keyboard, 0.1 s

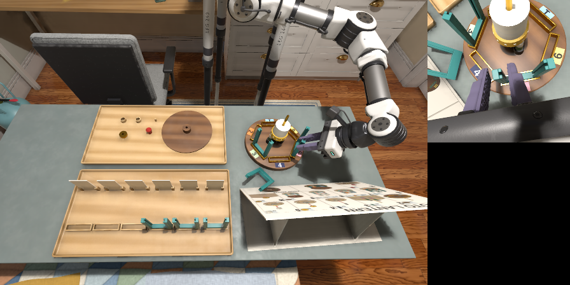R 306 592 352, -55 78 29, 45 0 89, 24. Base. Camera 1509, 2 86 51, 100 -2 0

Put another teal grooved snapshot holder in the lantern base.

> x1
